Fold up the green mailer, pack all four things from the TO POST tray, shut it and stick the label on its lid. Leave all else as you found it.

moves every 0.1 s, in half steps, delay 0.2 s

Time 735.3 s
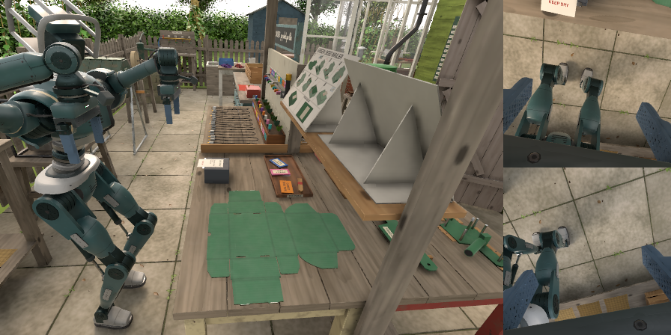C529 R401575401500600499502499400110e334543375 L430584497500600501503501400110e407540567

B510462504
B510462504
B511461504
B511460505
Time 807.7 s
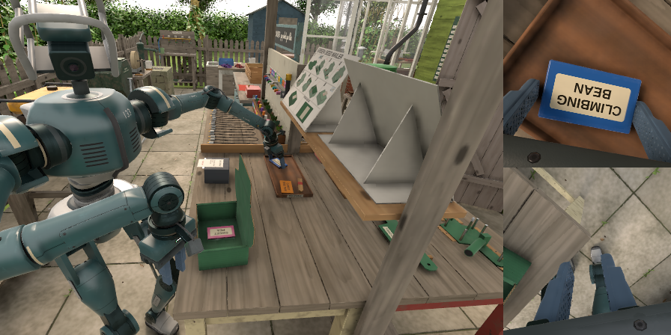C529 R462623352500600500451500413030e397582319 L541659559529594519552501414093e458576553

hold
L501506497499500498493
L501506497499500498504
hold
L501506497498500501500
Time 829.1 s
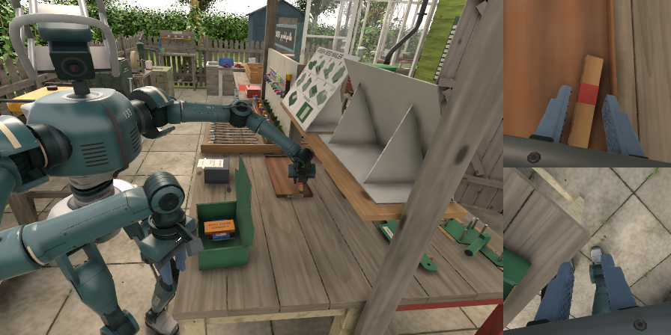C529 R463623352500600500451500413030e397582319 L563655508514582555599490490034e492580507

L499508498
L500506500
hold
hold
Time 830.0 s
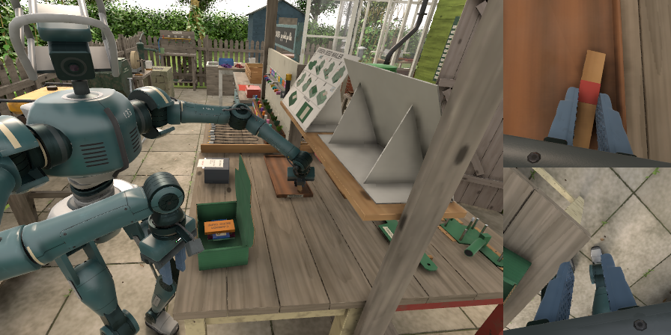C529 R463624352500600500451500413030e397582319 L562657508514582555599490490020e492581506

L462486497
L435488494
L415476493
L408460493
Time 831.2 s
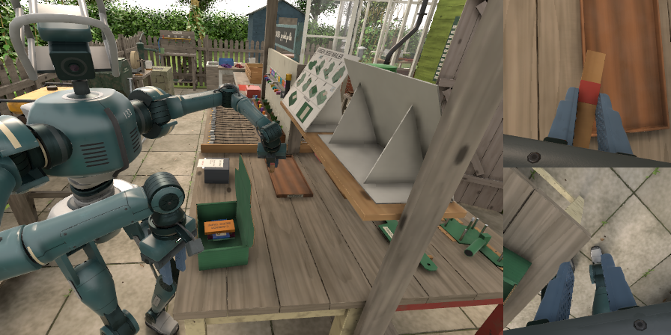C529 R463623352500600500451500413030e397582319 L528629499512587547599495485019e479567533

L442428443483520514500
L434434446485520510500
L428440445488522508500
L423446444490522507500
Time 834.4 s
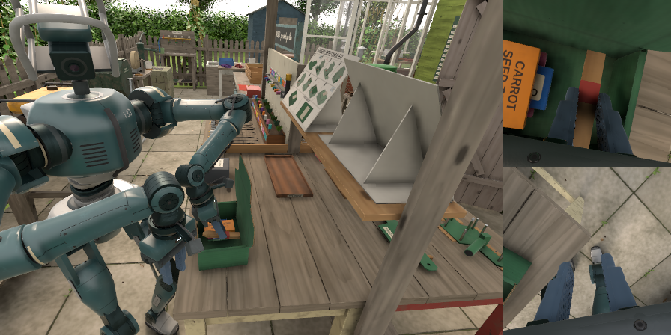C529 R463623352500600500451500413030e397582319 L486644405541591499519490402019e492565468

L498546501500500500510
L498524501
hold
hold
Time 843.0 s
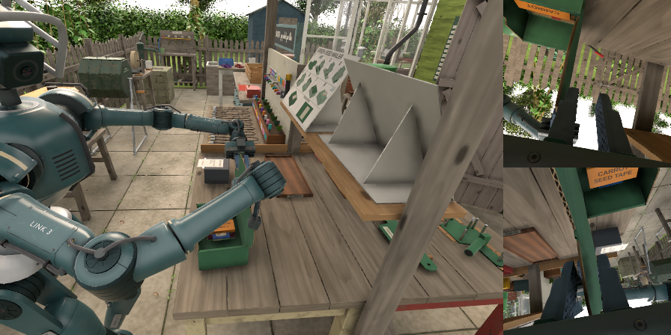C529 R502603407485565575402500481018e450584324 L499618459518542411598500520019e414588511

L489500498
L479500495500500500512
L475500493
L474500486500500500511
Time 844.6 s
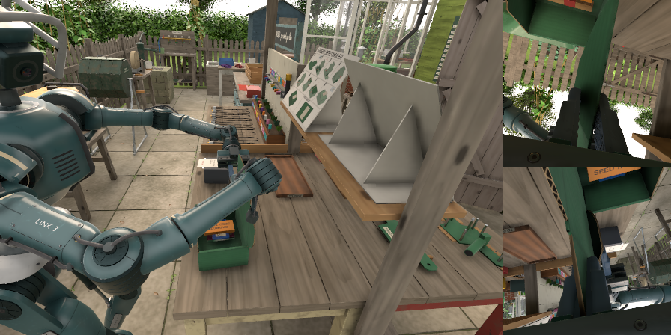C529 R501605412484565575402500480002e451585327 L494618439518542411598500520011e413589512

hold
L504500495
hold
hold
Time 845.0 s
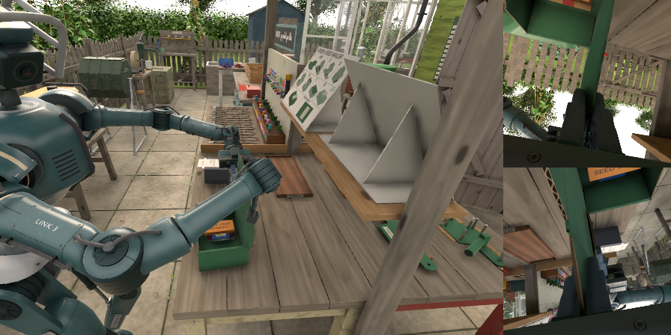C529 R501605412485565575402500480002e451585327 L495618439517542411598500519007e414589511

R500502500500502500512
R503500493501500502526
R505496465504500502500
R510496433508502502528
R509514411513502501500
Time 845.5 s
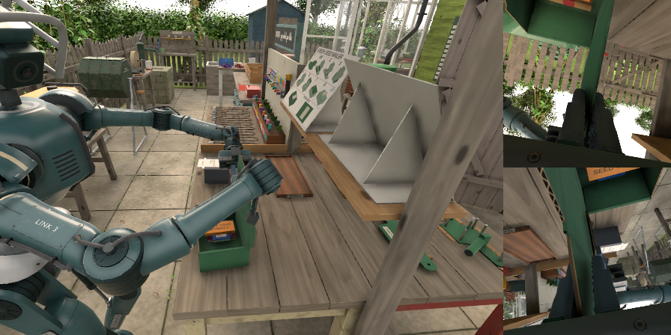C529 R501605411484564575402499480017e451585327 L495618438518542411598500519007e414589511

R506536409514500503500
R503552416514500503500
R499554431512500504500
R485536457508500502500
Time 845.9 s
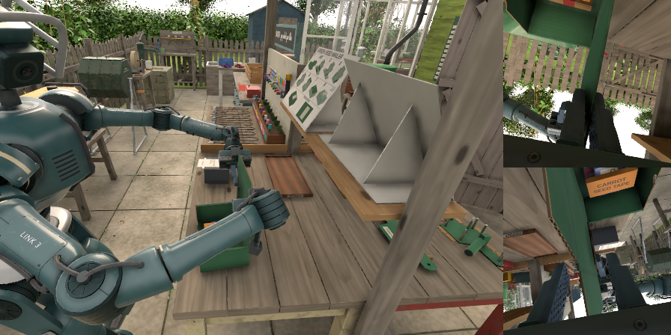C529 R503609393484557581402500481040e446589317 L495618438518542411598500520007e414589511

R471512483
R463500499
R462500504
R462500516
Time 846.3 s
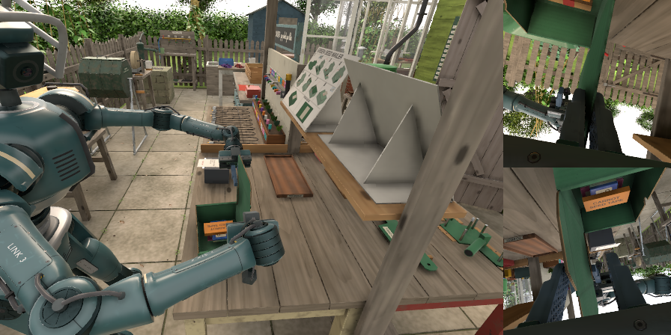C529 R499615385484553583402500481041e441594310 L495618438517542411598500518007e414589510

R464500529
R470500545
R479500551502496499490 L503500498501496497500
R482506537502496489500 L493500497501496487500
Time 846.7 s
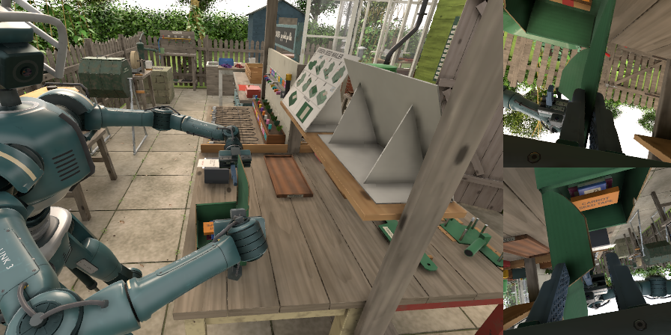C529 R492615390485553583402500481040e437594305 L495618439516542411598500518007e414589510

R483512514504498478484 L481502494504498478500
R479518502506500469500 L474504494506496469500
R478520500508500466492 L471506493505498465500
R477522499507498464500 L470510492506498462500
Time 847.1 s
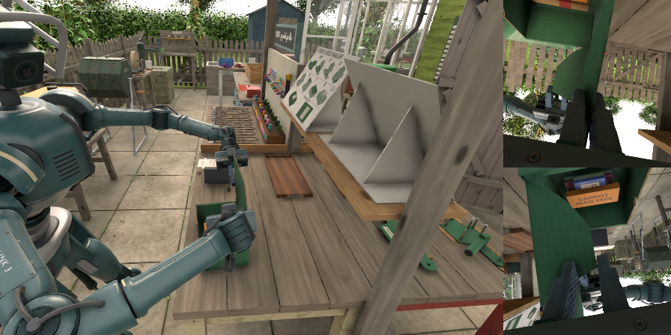C529 R489616394489553584403511481020e435596304 L492618438522542412598489519007e412589514

R476524497507498464500 L471512493506498462500
R476526497508500463500 L471514493506500462500
R476528497508500463500e459502468 L471516493506500462500
R476528497506500462500 L471518493506500462500
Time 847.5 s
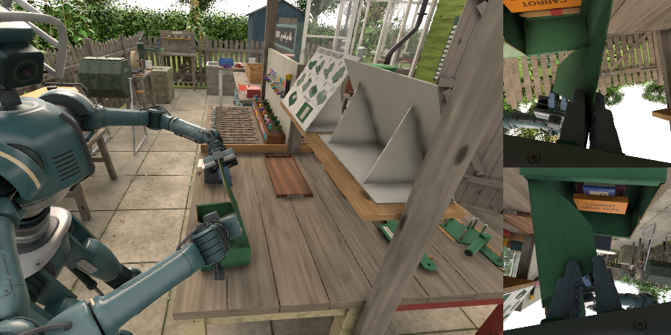C529 R484621393503549587409538482014e427598297 L486620437534539414591462518007e404592521

R476530497504500463500 L472520495506500462500e468520517
R479532497505498465500 L475522495507500464500e470522513
R485524496506498469486 L479522495506498467500
R501486484502500482500 L483520497505498472500
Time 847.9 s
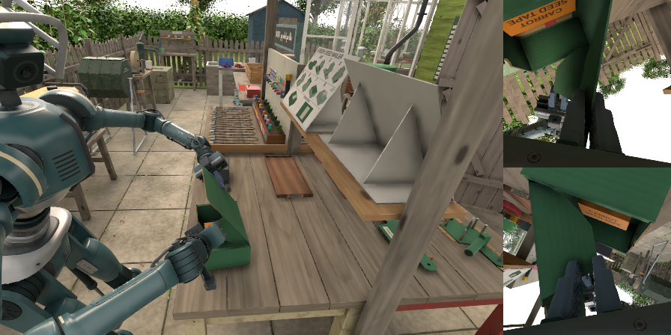C529 R479627392516542589423562485014e419598290 L480623436543533416577438515007e397597525

R512444475493502493500 L486518497503500476500
R508430483481506501500 L489518498504500478500
R494442499472512502500 L492516498504500481500
R486452515470514501500 L496510501
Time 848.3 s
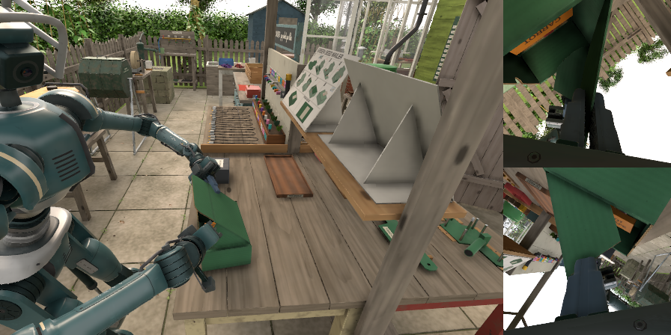C529 R479622388521541588431570484000e414596287 L477627435549527418563423512007e391602526

R482460527470512501500 L498504501499500496500
R477474552473512504500
R473488577478510503500
R471496592481510501500
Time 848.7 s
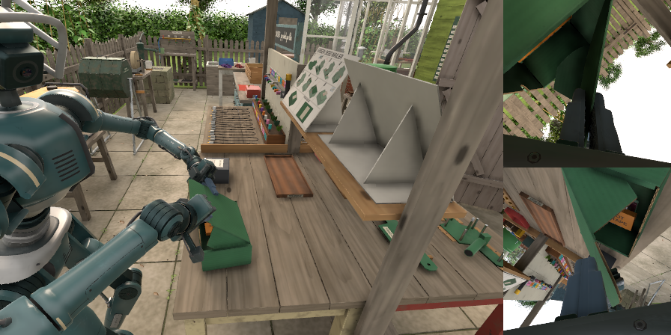C529 R476613392528560575428565475000e419589288 L475628434551525418557419511007e389606526

R471498595483508500500
R467498597484508501500
R467500597482508502500
R467502597481508501500
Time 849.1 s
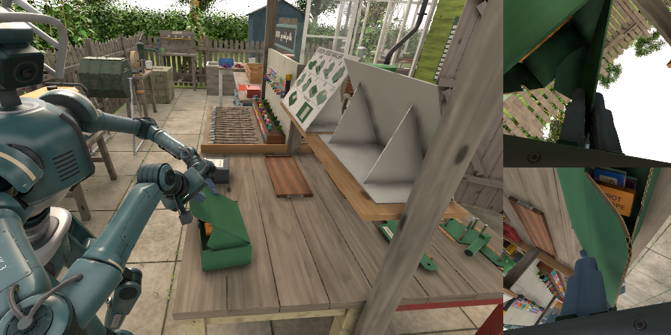C529 R468611414533570563426560471000e439594308 L475628434551525418557419511007e389606526

R467504593483508500500
R464516564
R463532530
R468544507
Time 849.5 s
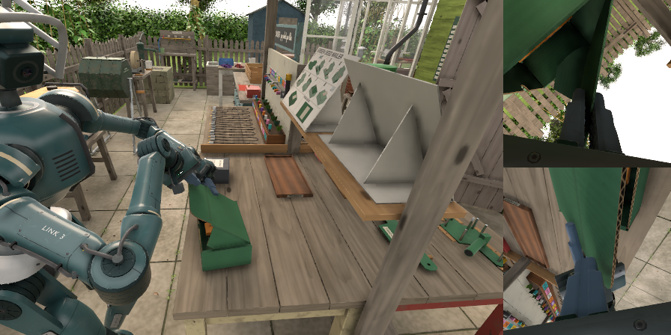C529 R462612431536577553424557468000e450593328 L475628434551525418557419511007e389606526

R475548503
R484552501
R494554502
R502554503
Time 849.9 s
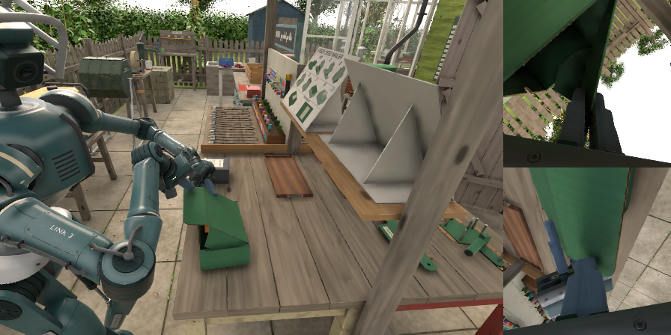C529 R457620433537576553425558469000e450597333 L475629435550526417557419510007e388606526

R512550504
R519542504
R527532504
R527526504
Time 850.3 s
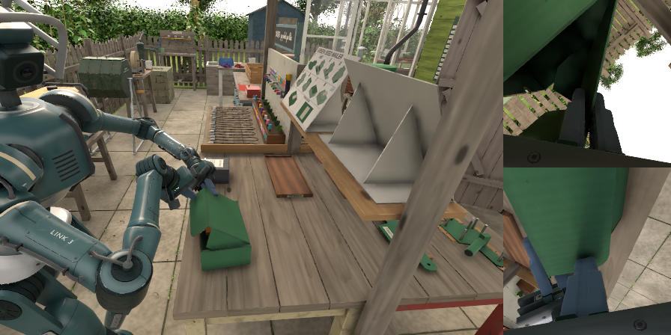C529 R459629433537576553424558469000e448602332 L475629435551526418557419510007e388606526

R524522503e500496500 L501494497497500499500
R513524501 L493502497498500489500
R502526496 L488512496500500478500
R495528496 L484520494502500472500
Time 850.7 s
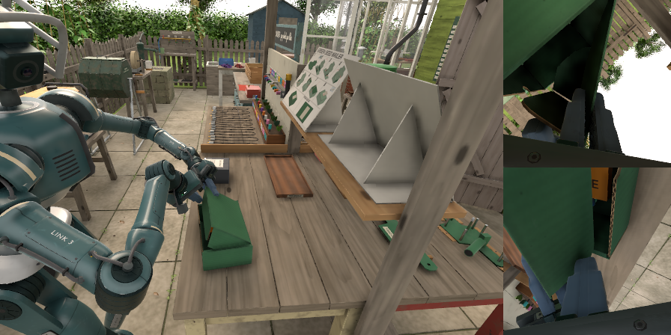C529 R464632435536576553424557469000e448603332 L476629435552526419557418510007e389605526

R495524496 L487520495504502473500
R496520498 L487520495503502476500
R499516498 L489520495501502480500
L491514497501500487500
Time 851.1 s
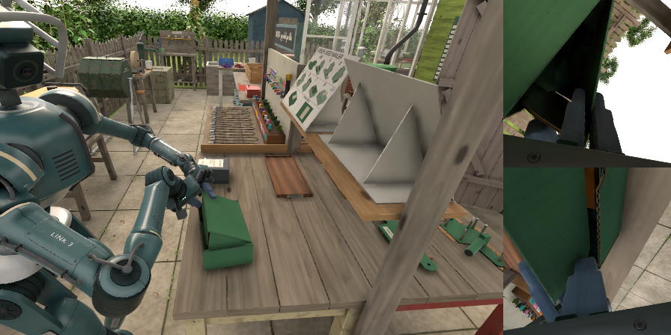C529 R462638434535577553424557469000e446605331 L474632434556518419540409507007e383614524

R503500498
hold
hold
R500470486
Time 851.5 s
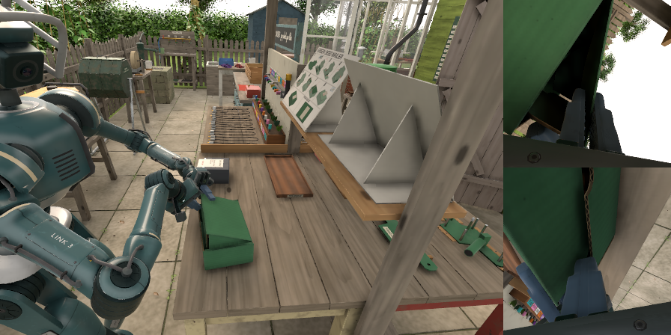C529 R462640434535577553424556468000e446606331 L473634434558515420533406507007e380619521

R499446470
R510438462
R523452463
R540464466
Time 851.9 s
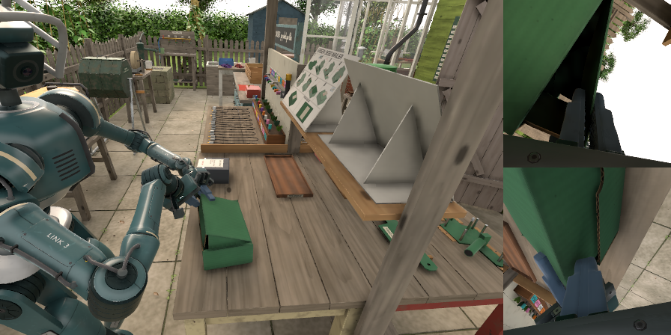C529 R461633430535577553424557469000e446603328 L473634434557515419533406506007e380620521

R550478471
R555504474
R552524477 L500502500497500499510
R533524485 L507500500497496499509
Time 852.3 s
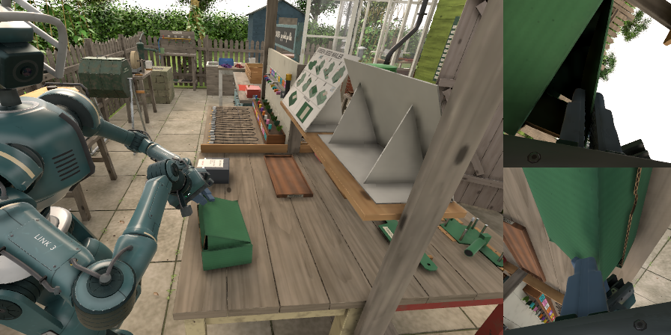C529 R470626424535577553424557469000e446598322 L473634434557515419534406506007e380620521

L514496500499492498516
L511496502500492500500
L503498505500496500512
L497502514
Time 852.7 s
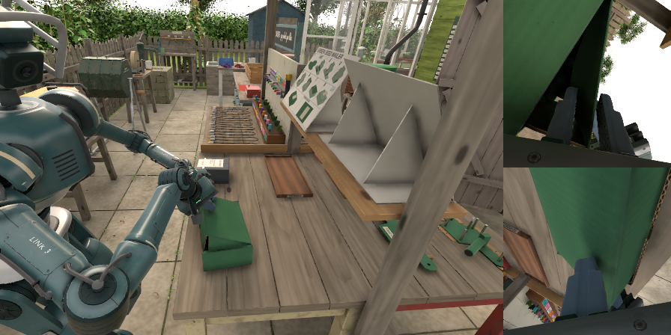C529 R476629421535577553424557469000e444598319 L474634434560514421533406508027e380620521

L493502525
R500504500498500501500 L482498534
L472494541
L467492544
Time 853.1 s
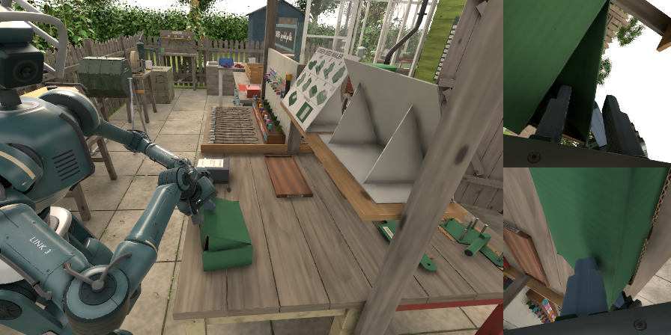C529 R476629421535577553424557469000e444598319 L472634439561514422533406508034e376620523

R500506500 L471492542
R493520497 L475482527
R486538497 L481470511
R486544497 L486464500
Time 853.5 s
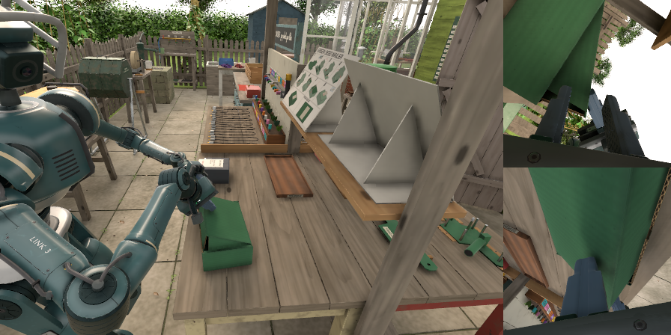C529 R476630421535577553424557468000e444598319 L466633446561514422533406508034e369619526

R489538498 L487464499
R491536497 L487464502
R492534498 L485466503
R494528499 L491478501
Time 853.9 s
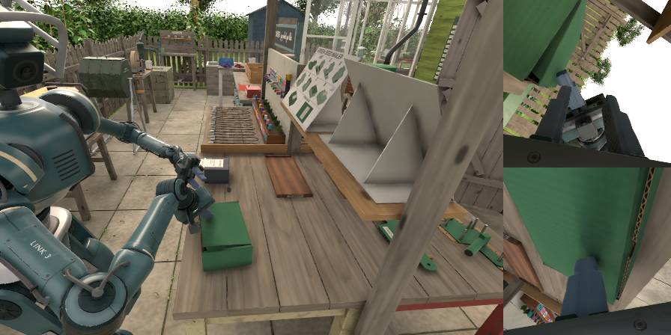C529 R473638420535577553424557468000e442602318 L463625447561514422533406508034e367613530

R497520499
R497518499
hold
hold
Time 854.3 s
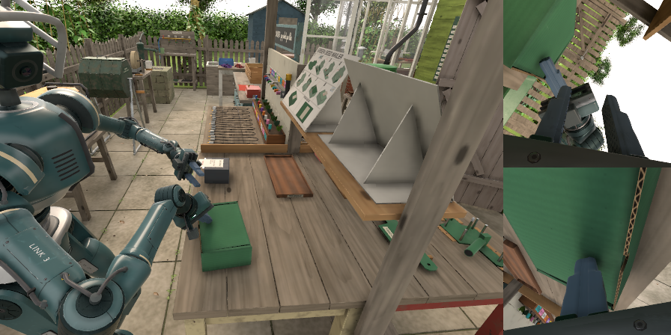C529 R473642420536576554425558469000e441604317 L461621447561514422533406508034e366609532

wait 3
L503500501
Le505492504
hold
hold
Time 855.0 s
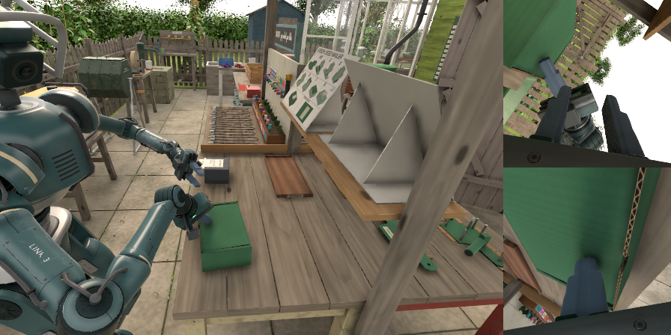C529 R473642420536576554425558469000e441604317 L462621447561514422533406508034e366609532

hold
R498480501 L486518539503494498496
R499450498497498502530 L472532575507488495500
R508446490493488500500 L463534598507484495500
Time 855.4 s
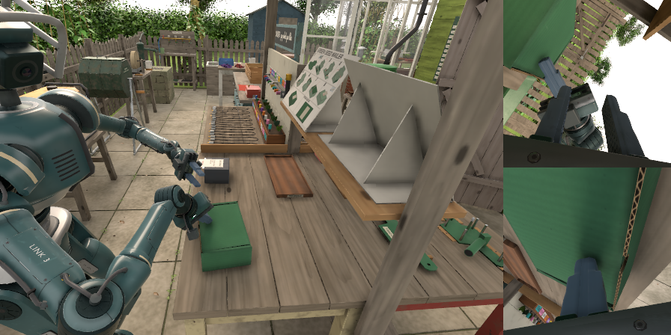C529 R473642420536576553424558469000e441604317 L462621448561514422533406508034e367608533

R515472475486476500500 L465526601507484495500
R522490468483470500500 L470524601508484494500
R523494470482470498500 L472524601507484493500e415510483
R522492468480470499500 L471524602507484493500e417530467
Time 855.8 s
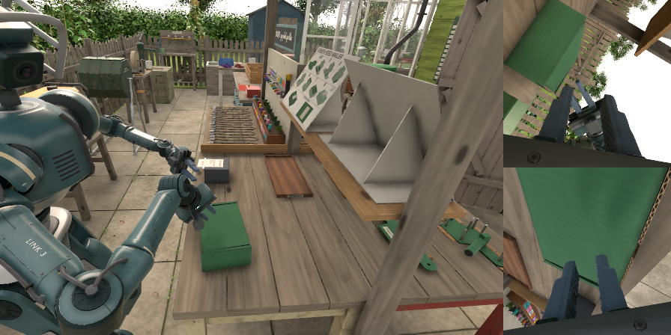C529 R475634416528581551430554453029e443597316 L453629471571516431528404507030e344607534

R520492469480470499500 L470526605505484494500e422542457
R520494469483468500500 L470526605507484495500e433548449
R520494469483468500500 L469526606507482495500e444556439
R522492468482470498500 L469526606508482494500e458560435
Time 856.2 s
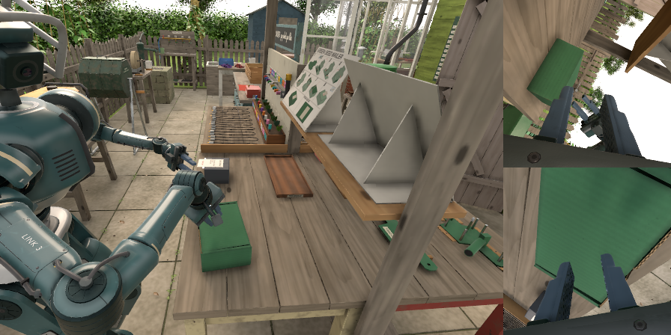C529 R479632410519587545441547434030e444592315 L447633489578516439523403505030e332612528

R519492468480470499500 L469526606508482494500e474562433
R520492469480470499500 L470526605507484495500e492560435
R520494469482468498500 L470526598504484495500e502548450
R520494469482468498500 L481516561502490496500e504524473
